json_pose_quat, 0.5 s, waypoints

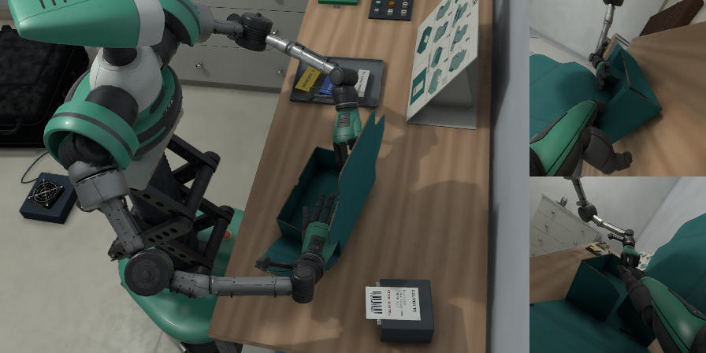R 514 -124 29, -7 51 -86, 8 86 50, 29, tips 55 104 74, 27 143 97, 4 153 102, -17 145 98, -39 120 89. L 550 112 50, 35 -22 -91, 4 97 -22, 52, tips 15 -13 124, 24 -79 126, 6 -82 125, -10 -38 63, -21 -39 59. Base. Camera 744 -859 1290, -26 56 -79, 95 29 -11
{"right": {"position": [0.514, -0.124, 0.029], "rotation": [0.042, -0.031, -0.963, -0.263], "gripper": 0.029, "thumb": [0.055, 0.104, 0.074], "index": [0.027, 0.143, 0.097], "middle": [0.004, 0.153, 0.102], "ring": [-0.017, 0.145, 0.098], "little": [-0.039, 0.120, 0.089]}, "left": {"position": [0.550, 0.112, 0.050], "rotation": [0.180, -0.002, 0.977, -0.114], "gripper": 0.052, "thumb": [0.015, -0.013, 0.124], "index": [0.024, -0.079, 0.126], "middle": [0.006, -0.082, 0.125], "ring": [-0.010, -0.038, 0.063], "little": [-0.021, -0.039, 0.059]}, "base": [0.000, 0.000, 0.000]}

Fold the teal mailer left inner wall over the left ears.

{"right": {"position": [0.502, -0.169, 0.114], "rotation": [-0.017, -0.042, -0.978, -0.203], "thumb": [0.055, 0.104, 0.075], "index": [0.027, 0.143, 0.096], "ring": [-0.018, 0.145, 0.097], "little": [-0.040, 0.123, 0.085]}, "left": {"position": [0.515, 0.131, 0.035], "rotation": [0.189, -0.057, 0.972, -0.130], "gripper": 0.036, "thumb": [0.015, -0.014, 0.124], "index": [0.022, -0.065, 0.125], "middle": [0.007, -0.070, 0.123], "ring": [-0.011, -0.048, 0.074], "little": [-0.022, -0.039, 0.059]}}
